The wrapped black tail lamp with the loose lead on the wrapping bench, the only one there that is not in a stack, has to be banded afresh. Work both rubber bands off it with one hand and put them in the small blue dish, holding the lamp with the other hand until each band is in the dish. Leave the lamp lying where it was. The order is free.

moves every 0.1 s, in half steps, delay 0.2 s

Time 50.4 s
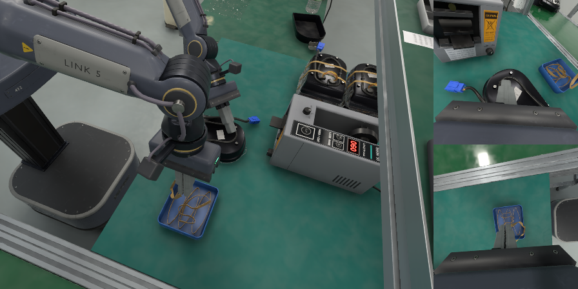C555 R494618298499598479407507537001e419538320 L522639353540564434425481436000e462556444

hold
hold
hold
hold
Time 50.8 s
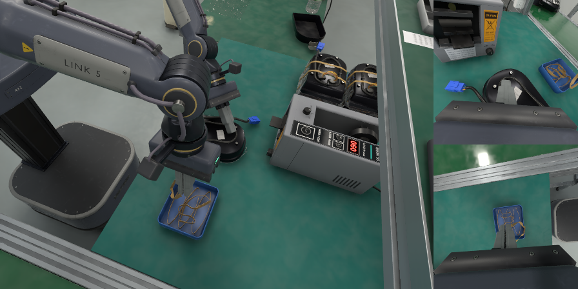C555 R494618298499598479407507537001e419538320 L522639353540564434425480436000e462556444

hold
hold
hold
hold
hold
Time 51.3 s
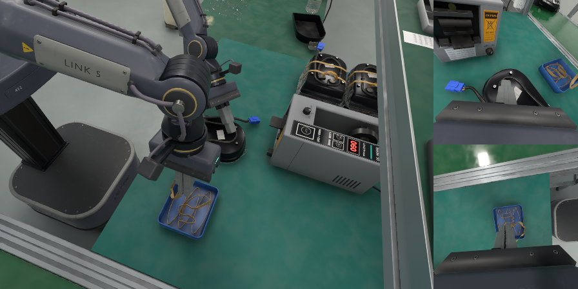C555 R494618298499598479407507537001e419538320 L522639353540564434425480436000e462556444

hold
hold
hold
hold
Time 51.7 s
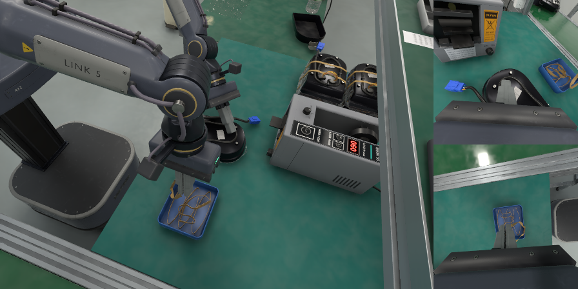C555 R494618298499598479407507537001e419538320 L522639353540564434425480436000e462556444

hold
hold
hold
hold
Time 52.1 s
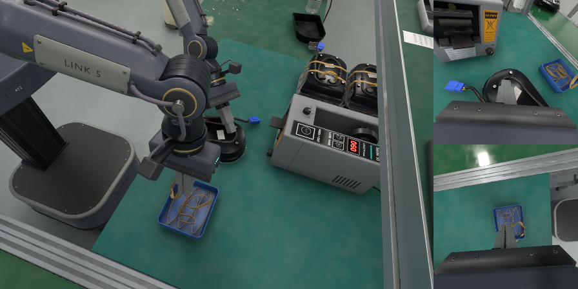C555 R494618298499598479407507537001e419538320 L522639353540564434425480436000e462556444

hold
hold
hold
hold
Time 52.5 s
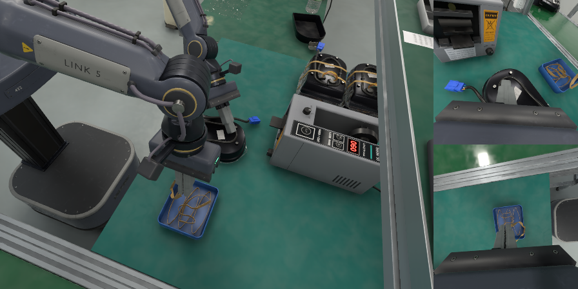C555 R494618298499598479407507537001e419538320 L522639353540564434425480436000e462556444

hold
hold
hold
hold
